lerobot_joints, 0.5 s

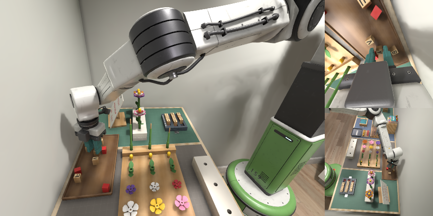R joints -12 81 125 82 95 54 50, 857 -186 51, -1 0 -100, 82 -57 0, 26. Torso joints 570. Base. Camera 798 305 508, -35 -79 -49, -93 36 8
{"j1.pos": -11.7, "j2.pos": 80.9, "j3.pos": 125.2, "j4.pos": 82.1, "j5.pos": 95.2, "j6.pos": 54.2, "j7.pos": 49.7, "grip.pos": 28, "t1.pos": 570.4, "forward.pos": 0.0, "left.pos": 0.0, "turn_left.pos": 0.0}

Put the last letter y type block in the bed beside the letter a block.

{"j1.pos": -11.0, "j2.pos": 79.2, "j3.pos": 126.0, "j4.pos": 80.2, "j5.pos": 96.2, "j6.pos": 53.1, "j7.pos": 49.7, "grip.pos": 15, "t1.pos": 570.4, "forward.pos": 0.0, "left.pos": 0.0, "turn_left.pos": 0.0}
